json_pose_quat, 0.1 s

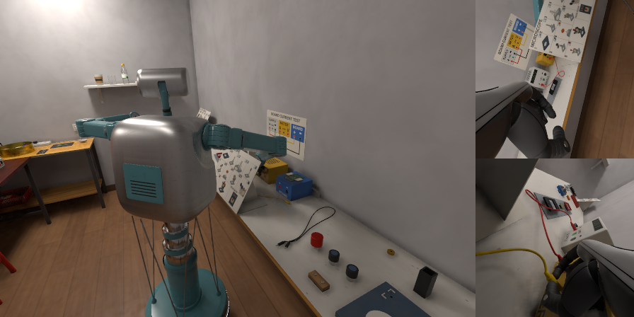R 599 -265 36, 25 -14 -96, 72 69 9, 0, tips 19 35 107, 19 56 108, 7 45 62. L 458 401 253, 32 10 -94, -29 96 0, 9, tips 18 -30 106, 18 -64 108, 6 -44 74. Base. Camera -767 -606 698, 88 31 -36, 32 -95 -4
{"right": {"position": [0.599, -0.265, 0.036], "rotation": [0.146, 0.393, 0.908, -0.015], "gripper": 0.000, "thumb": [0.019, 0.035, 0.107], "index": [0.019, 0.056, 0.108], "middle": [0.007, 0.045, 0.062]}, "left": {"position": [0.458, 0.401, 0.253], "rotation": [0.170, -0.147, 0.974, 0.024], "gripper": 0.009, "thumb": [0.018, -0.030, 0.106], "index": [0.018, -0.064, 0.108], "middle": [0.006, -0.044, 0.074]}, "base": [0.000, 0.000, 0.000]}

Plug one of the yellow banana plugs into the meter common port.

{"right": {"position": [0.603, -0.269, 0.039], "rotation": [0.190, 0.389, 0.901, -0.033], "thumb": [0.018, 0.043, 0.103], "index": [0.020, 0.047, 0.103], "middle": [0.007, 0.044, 0.063]}, "left": {"position": [0.459, 0.401, 0.253], "index": [0.018, -0.063, 0.108], "middle": [0.007, -0.044, 0.074]}}
